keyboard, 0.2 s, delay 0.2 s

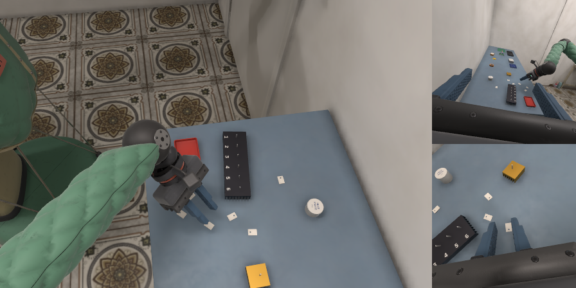R 13 716 271, 55 76 -34, -52 -1 -86, 26. L 155 467 766, 11 7 -99, -99 2 -11, 110. Camera 778, 4 85 52, 100 -5 0

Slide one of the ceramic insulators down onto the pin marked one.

R> f2 w1 j1
